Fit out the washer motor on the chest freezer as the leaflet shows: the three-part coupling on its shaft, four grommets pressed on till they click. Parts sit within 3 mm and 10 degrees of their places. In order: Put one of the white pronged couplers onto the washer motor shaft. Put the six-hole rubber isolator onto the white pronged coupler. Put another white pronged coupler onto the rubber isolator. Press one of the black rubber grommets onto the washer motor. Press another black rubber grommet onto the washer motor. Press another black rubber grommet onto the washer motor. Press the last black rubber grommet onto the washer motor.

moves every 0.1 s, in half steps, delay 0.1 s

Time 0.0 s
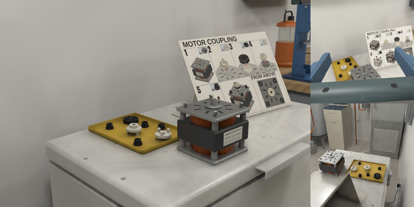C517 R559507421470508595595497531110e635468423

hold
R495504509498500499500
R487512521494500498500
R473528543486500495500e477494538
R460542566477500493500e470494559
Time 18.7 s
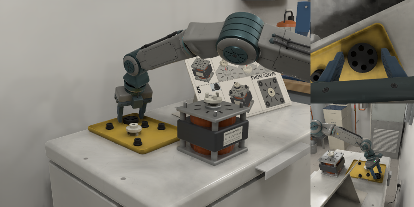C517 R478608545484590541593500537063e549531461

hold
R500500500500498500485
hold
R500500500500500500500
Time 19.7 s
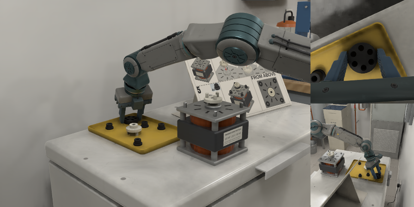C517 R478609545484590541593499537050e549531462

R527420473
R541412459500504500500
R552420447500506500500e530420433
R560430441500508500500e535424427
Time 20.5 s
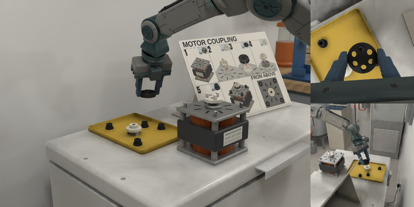C517 R495581528486589543595500531050e561503441

R573452429501514498500e558446428
R575456427500514500500e563452431
R575460427498512499500e566456433
R576464426498512499500e569460436
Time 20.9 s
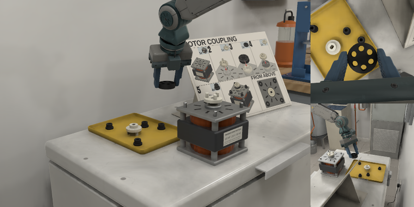C517 R509571514489589544597500523050e573492426

R576466426500512497500e574462437
R577474424501512498500e577466440
R576482426501510498500e577470443
R569496430e572478449
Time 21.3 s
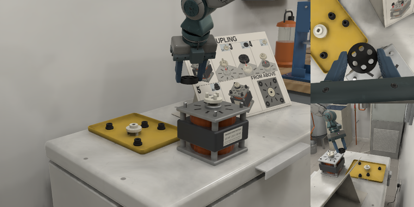C517 R524564499493589544599500515050e589484414

R558506439498504499500e558488458
R539518462e534496474
R519520482
R507514495
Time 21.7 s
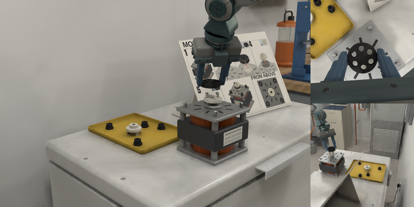C517 R536564487494590544599500512050e601480406

hold
hold
hold
hold
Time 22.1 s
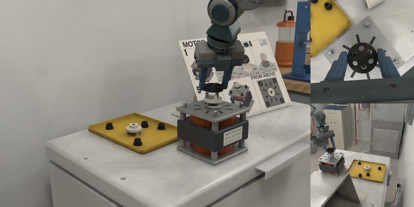C517 R537566486495590544599500512050e601481405

R498502499
R498506496500498500500
R498508496500496500500
R500510497
R500510500
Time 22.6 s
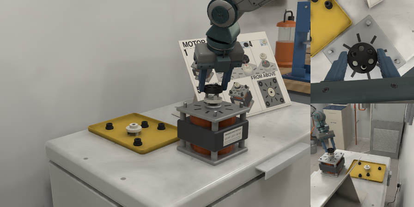C517 R537567485495590544599500513050e601481405

R502510501
R500510500
R500514500
R500516500
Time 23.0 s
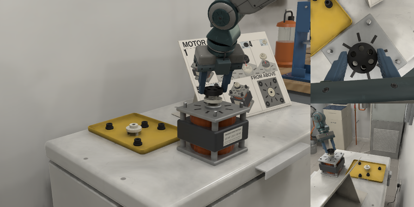C517 R537569485494590544599499514050e600481405

R500512500
R499510502
R499510502
R499512502
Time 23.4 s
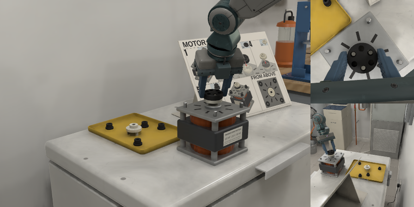C517 R537571485494590544599500514051e599481405

R498514499500500500497
R498500499
hold
hold
